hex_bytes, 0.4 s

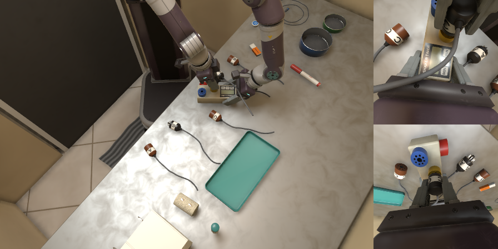R 34 882 574, 33 94 -1, 3 0 100, 31. L 83 951 560, -65 76 3, 5 0 100, 64. Camera 975, -7 91 42, 100 8 0

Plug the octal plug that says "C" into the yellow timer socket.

8137FF8387F38067F2FE18008008008008008006C5
